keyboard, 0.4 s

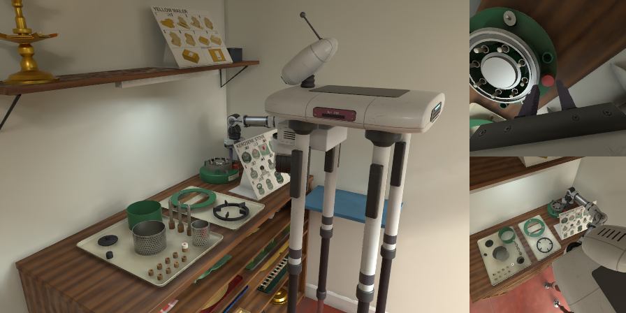R -8 640 1904, 0 100 0, 92 0 39, 34. Base. Camera 1613, -1 31 95, 100 2 0

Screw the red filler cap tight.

> d1 q47
